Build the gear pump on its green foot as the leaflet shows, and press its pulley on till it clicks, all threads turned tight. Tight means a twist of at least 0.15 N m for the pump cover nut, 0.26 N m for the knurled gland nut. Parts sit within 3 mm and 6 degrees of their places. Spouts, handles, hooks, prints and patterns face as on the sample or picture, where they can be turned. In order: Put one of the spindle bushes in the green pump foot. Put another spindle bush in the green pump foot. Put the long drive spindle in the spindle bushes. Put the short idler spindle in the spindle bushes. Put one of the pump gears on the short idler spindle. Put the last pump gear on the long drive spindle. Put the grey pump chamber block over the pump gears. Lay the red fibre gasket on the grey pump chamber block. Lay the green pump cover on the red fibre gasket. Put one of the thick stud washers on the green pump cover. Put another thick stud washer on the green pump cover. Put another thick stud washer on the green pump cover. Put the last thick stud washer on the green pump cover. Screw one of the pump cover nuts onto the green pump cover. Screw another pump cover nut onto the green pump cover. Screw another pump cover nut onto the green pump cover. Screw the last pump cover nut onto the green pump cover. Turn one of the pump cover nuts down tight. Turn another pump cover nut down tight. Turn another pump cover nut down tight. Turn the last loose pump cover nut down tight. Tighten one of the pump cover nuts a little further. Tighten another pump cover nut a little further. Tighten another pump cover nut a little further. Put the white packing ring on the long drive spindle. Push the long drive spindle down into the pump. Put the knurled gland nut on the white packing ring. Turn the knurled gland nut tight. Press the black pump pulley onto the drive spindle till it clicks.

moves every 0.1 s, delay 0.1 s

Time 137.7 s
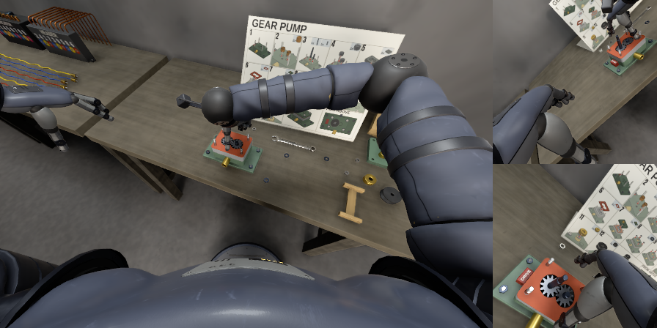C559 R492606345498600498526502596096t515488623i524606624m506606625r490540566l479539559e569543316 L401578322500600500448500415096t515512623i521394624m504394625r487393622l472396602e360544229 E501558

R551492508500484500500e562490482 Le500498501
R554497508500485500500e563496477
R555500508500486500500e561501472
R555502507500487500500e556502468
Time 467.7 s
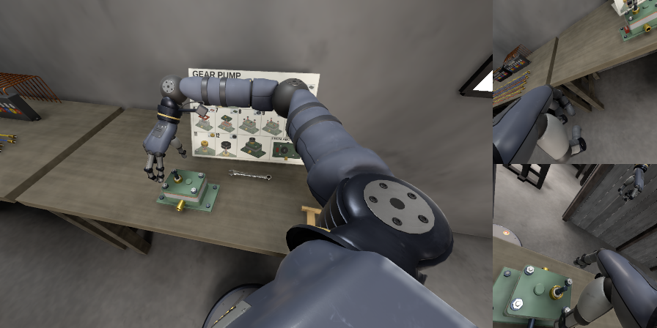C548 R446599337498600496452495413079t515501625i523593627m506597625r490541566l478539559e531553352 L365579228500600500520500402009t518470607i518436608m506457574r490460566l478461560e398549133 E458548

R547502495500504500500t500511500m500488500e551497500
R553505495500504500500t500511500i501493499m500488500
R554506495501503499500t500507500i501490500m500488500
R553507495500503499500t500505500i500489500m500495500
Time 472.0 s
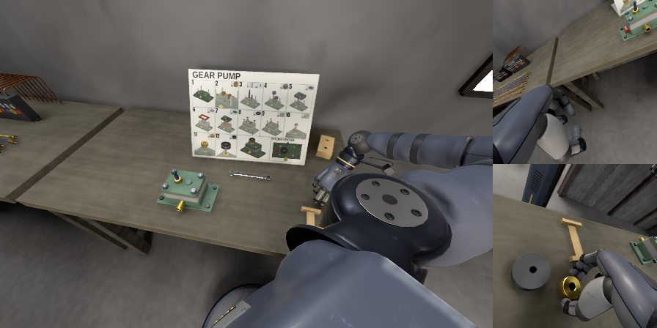C548 R569635329500600500422500437035t515521624i524571625m506570625r490540566l478539559e617547288 L365579228500600499520500402009t518470607i518436608m506457574r490460566l478461560e398549133 E458548

Rt500504500i500496500m500495500
Rt499500500i500501500m501500500
Rt500507499i499498500m500498499r500500499
Rt501514497i499495499m500495498r500500497l501501498
Rt501512497
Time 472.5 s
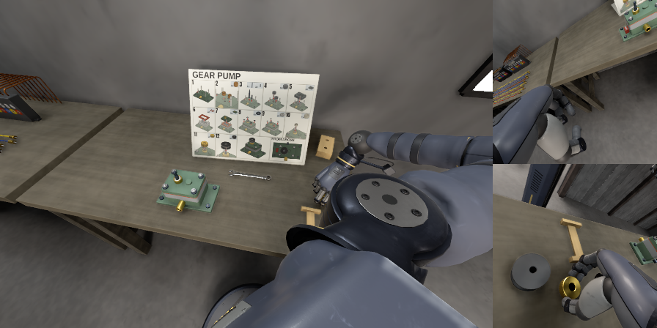C548 R569635329500600500422500437033t515523624i523571625m506570625r490541565l479539558e617547288 L365579228500600499520500402009t518470607i518436608m506457574r490460566l478461560e398549133 E458548

R500498500t501512498i500493499m500493498r500500497l501501497
R500495500r500500497
R500493500r500500497l500500498
R500491500t501513497r500500497l500500498
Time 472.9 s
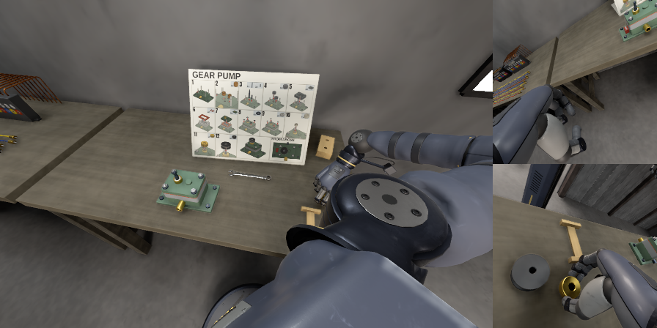C548 R569633329500600500422500437032t515523624i524570625m506569625r490541561l479540555e618547287 L365579228500600499520500402009t518470607i518436608m506457574r490460566l478461560e398549133 E458548

R500490500l500500498
R500491500t501515497i499493499m500493498r500501497l500501498
R500493500t501516496i498492498m499492498l500501498
Rt501517496l500501498
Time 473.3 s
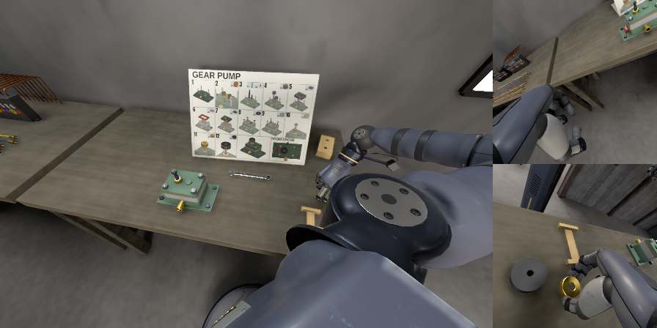C548 R569629329500600500422500437032t515523624i524570626m506569625r490541558l479541553e618546286 L365579228500600499520500402009t518470607i518436608m506457574r490460566l478461560e398549133 E458548

Rr499501498
Rm500492497l500501499
hold
R495498500500498500500
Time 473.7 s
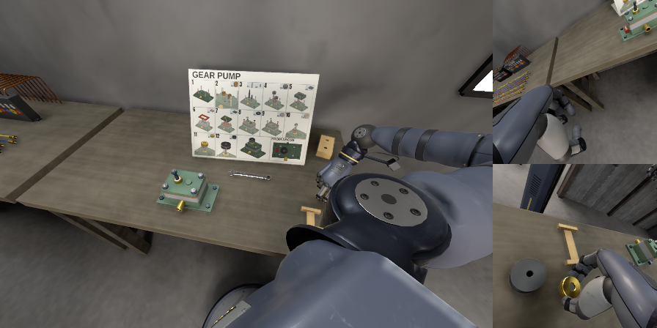C548 R569629329500600500422500437031t515523624i523570625m506569625r490542556l478542551e618546286 L365579228500600499520500402009t518470607i518436608m506457574r490460566l478461560e398549133 E458548

R487496500500494500500
R474493501500491500500
R461489502500491500500
R451488502500491500500
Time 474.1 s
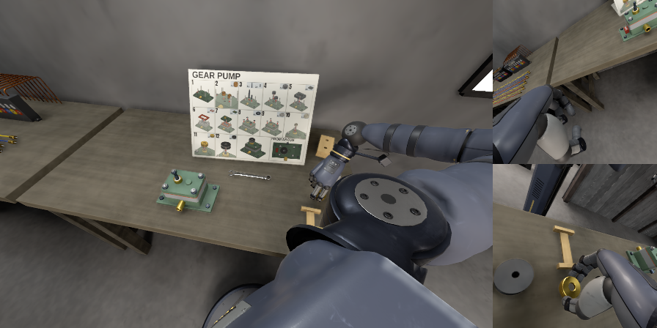C548 R556626330500600500431500428031t515523624i523570625m506569625r490542556l478542551e616547293 L365579228500600499520500402009t518470607i518436608m506457574r490460566l478461560e398549133 E458548

R447487502500491500500e488509535
R447487502500492500500
R447487502500492500500
R446486502500492501500
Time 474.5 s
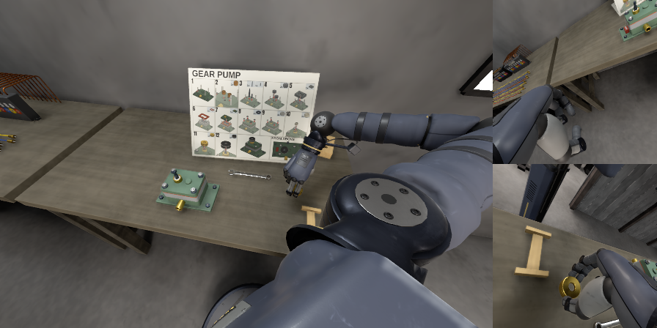C548 R536620330501600500439501420031t515523624i523570625m506569625r490542556l478542551e609549310 L365578228500600500520500402009t518470607i518436608m506457574r490460566l478461560e398549133 E458548

R446486502500493501500
R447486503500493501500
R448486504500493500500
R448485504500494500500
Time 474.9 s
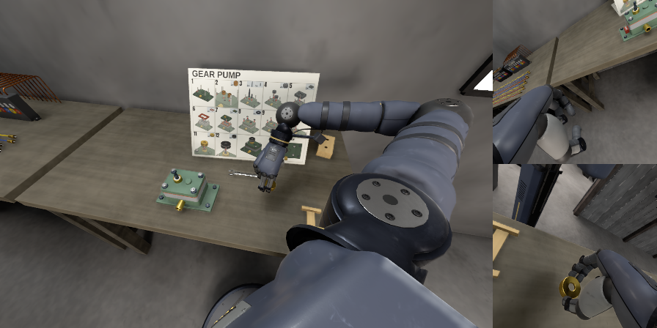C548 R513614332501600500449500414031t515523624i523570625m506569625r490542556l478542551e594553329 L365578228500600499520500402009t518470607i518436608m506457574r490460566l478461560e398549133 E458548

R448483504500494501500e455499537
R448483504500494501500
R448482503500494501500
R448483502500494500500
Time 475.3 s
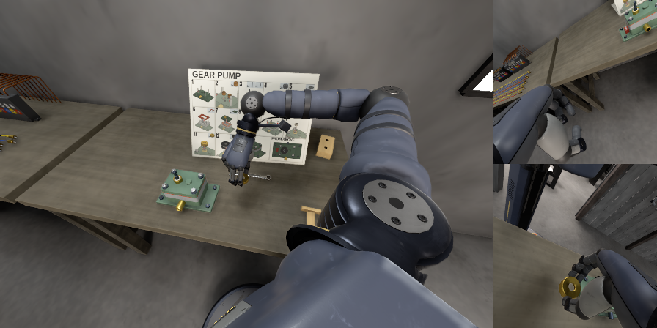C548 R487606334500600500458500409031t515523624i523570625m506569625r490542556l478542551e574553344 L365579228500600499520499402009t518470607i518436608m506457574r490460566l478461560e398549133 E458548

R448482503500495500500
R448483503500495500500
R448482503501494501500e447492511
R448483502501494501500e443491508
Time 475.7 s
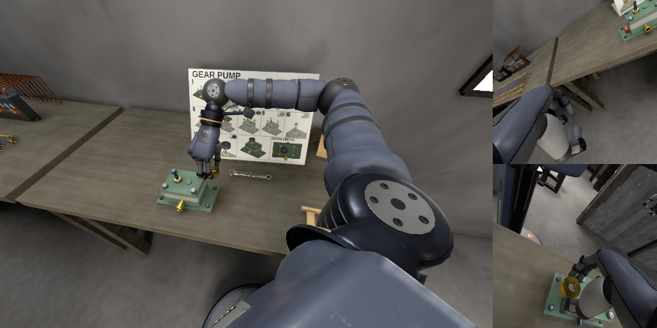C548 R467599335501600500465500406031t515523624i523570625m506569625r490542556l478542551e550551351 L365579228500600499520499402009t518470607i518436608m506457574r490460566l478461560e398549133 E458548

R448485502500494500500e443491503
R449491502500492500500 Le501499499
R453499502501490501500
R465509501500492501500
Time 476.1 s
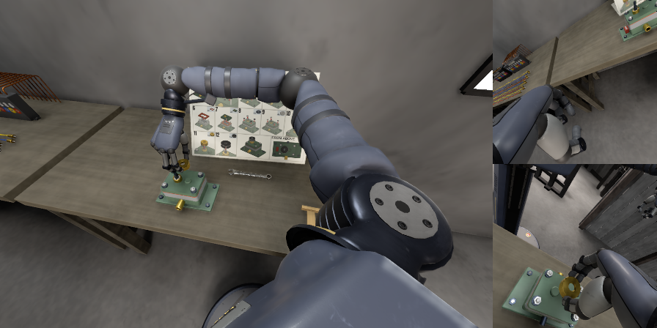C548 R443596336500600500478500402031t515523624i523570625m506569625r490542556l478542551e525548351 L365579228500600499520499402009t518470607i518436608m506457574r490460566l478461560e398549133 E458548

R484519501500495500500t500517496i500492498r500501500
R497516501
R502508500
R501501500
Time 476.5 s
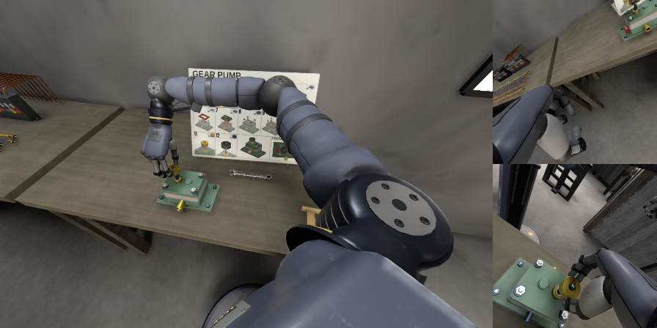C548 R441602336501600500481500402031t515523624i524570625m506569625r490543556l478542551e519551350 L365579228500600499520499402009t518470607i518436608m506457574r490460566l478461560e398549133 E458548

hold
hold
hold
R501502500500500499500
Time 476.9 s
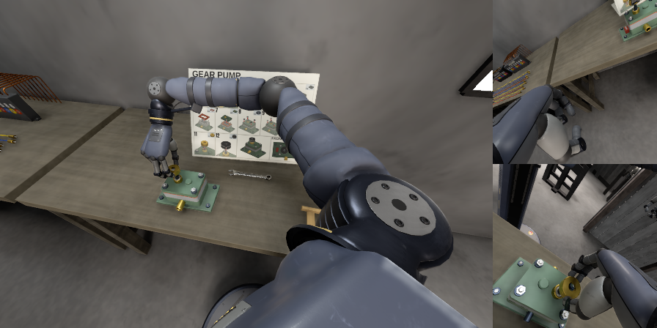C548 R441602336501600500480500402031t515523624i524570625m506569625r490543556l478542551e519551350 L365579228500600499520500402009t518470607i518436608m506457574r490460566l478461560e398549133 E458548

R500504500500500498500
R499505500
R500504500500500499500
R501503500
